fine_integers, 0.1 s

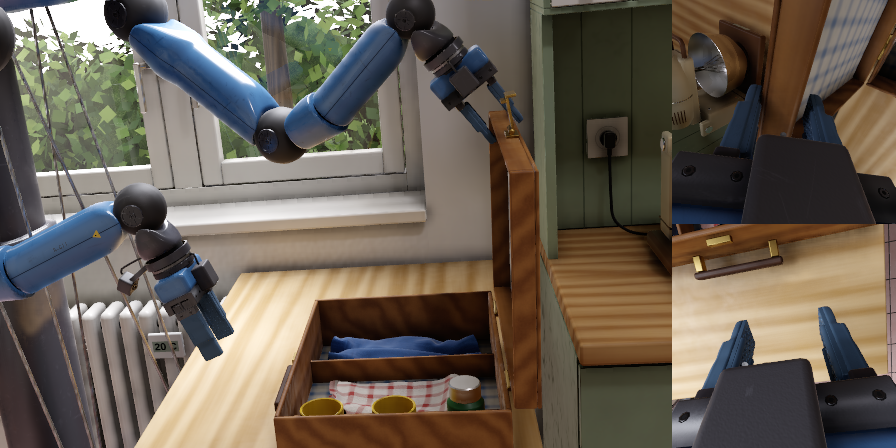R 355 -154 150, 36 8 -93, 22 -98 0, 62. L 741 145 399, 57 13 -81, -79 -17 -58, 41. Base. Camera 943 -1198 659, -33 90 -28, 94 32 -10
35451,-15449,14998,-30239,-3298,-5866,6189,74121,14525,39867,-20282,16308,-5205,4120,0,0,0

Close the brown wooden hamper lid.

35464,-15446,15001,-30239,-3298,-5865,6189,73661,14406,39832,-20287,16321,-5197,4102,-1,3,0
